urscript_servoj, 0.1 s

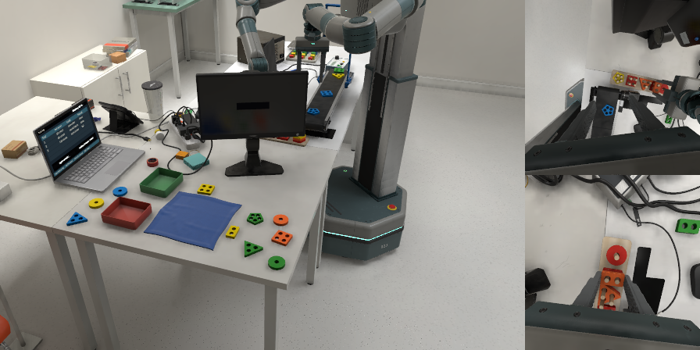R joints 78 13 -119 85 -102 58 -53, 574 -43 54, 1 0 -100, -75 -66 0, 52. L joints 81 30 -94 134 -101 89 -14, 407 93 277, 0 0 -100, 88 -47 0, 78. Torso joints 833. Base. Camera 1422 1578 970, -40 -74 -54, -88 47 0
servoj([1.3531, 0.2326, -2.0824, 1.4872, -1.7835, 1.0042, -0.9189]) # right
rq_move(152) # right
servoj([1.4216, 0.5287, -1.6395, 2.3376, -1.7689, 1.5577, -0.2483]) # left
rq_move(100) # left
set_torso([0.833])
set_base([0.000, 0.000, 0.0000])

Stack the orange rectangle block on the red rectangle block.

servoj([1.3393, 0.2262, -2.0850, 1.4703, -1.7897, 0.9969, -0.9222]) # right
rq_move(172) # right
set_base([0.000, 0.000, -0.0003])
